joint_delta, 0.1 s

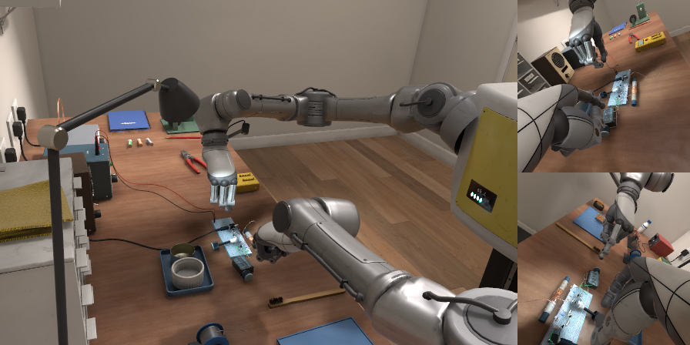R joints 25 70 -15 106 106 -82 -54, 539 -396 100, 1 0 -100, 10 100 0, 3, tips 17 37 122, 19 65 124, 7 47 80, -11 44 72. L joints 76 25 -76 96 -118 45 -145, 490 -186 72, -7 -16 -98, -51 86 -10, 0, tips 27 -85 102, 31 -118 131, 6 -43 69, -11 -40 63. Torso joints 630. Camera 831 473 652, -36 -82 -44, -93 37 7

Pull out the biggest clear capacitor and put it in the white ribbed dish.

R507502498486533445421499t500500500i500500500m500500500r500500500 Lt500500500i500500500m500501500r499499500
